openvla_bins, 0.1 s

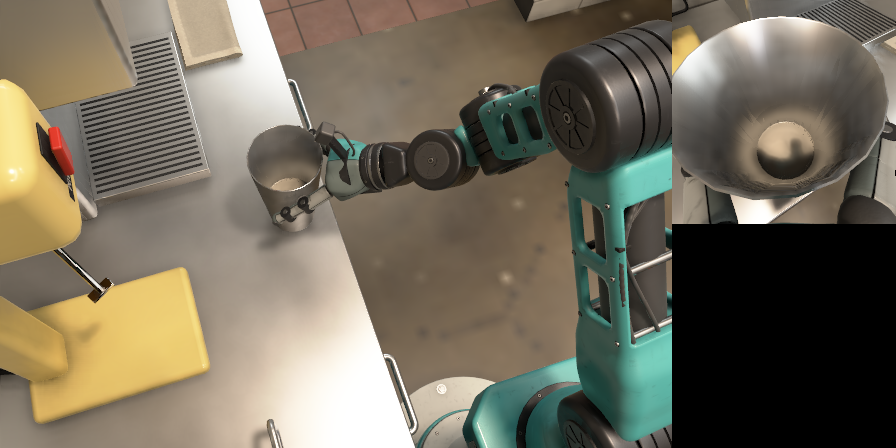R -61 -65 911, -84 6 53, 19 -90 39, 106, tips 0 -64 122, 19 62 123, 0 62 123, -19 62 123. Camera 924, 0 -40 -92

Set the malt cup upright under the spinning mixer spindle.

128 128 128 128 128 128 255 128 129 128 128 127 128 128 127 128 128 127 128
